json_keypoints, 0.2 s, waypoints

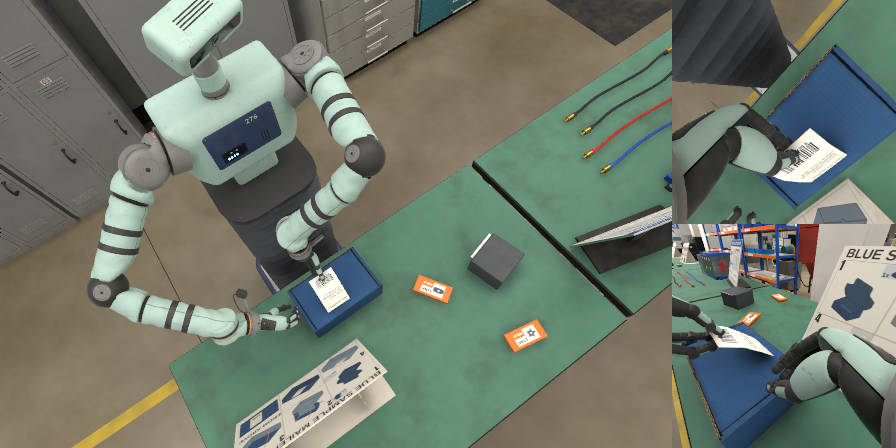R 398 -140 148, -34 61 -72, 88 48 -1, 8, tips 13 29 105, 18 50 105, 3 50 105. L 371 -20 155, 78 1 -62, 62 3 78, 0, tips 13 -34 104, 18 -41 105, 4 -43 104. Base. Camera 796 -105 1320, -41 16 -90, 55 83 -11
{"right": {"points": [438.1, -212.9, 234.4, 385.3, -146.7, 148.3, 409.9, -133.4, 148.0], "thumb": [12.9, 29.2, 104.6], "index": [17.5, 49.9, 105.2], "middle": [3.4, 49.8, 105.0]}, "left": {"points": [276.7, -21.3, 229.5, 376.9, -19.6, 162.7, 364.4, -20.3, 147.0], "thumb": [12.9, -34.5, 103.9], "index": [17.5, -41.0, 105.0], "middle": [4.0, -42.6, 103.6]}, "base": [0.0, 0.0, 0.000]}

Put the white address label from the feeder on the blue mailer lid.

{"right": {"points": [438.3, -212.4, 234.5, 385.3, -146.4, 148.3, 410.2, -132.8, 148.0], "thumb": [12.7, 29.1, 104.3], "index": [17.5, 50.7, 105.4], "middle": [3.4, 50.0, 105.1]}, "left": {"points": [273.4, -21.5, 220.0, 373.6, -19.9, 153.3, 361.2, -20.5, 137.6], "thumb": [16.9, -61.5, 88.9], "index": [15.4, -21.1, 94.1], "middle": [4.2, -35.6, 99.7]}, "base": [0.1, 0.0, 0.000]}
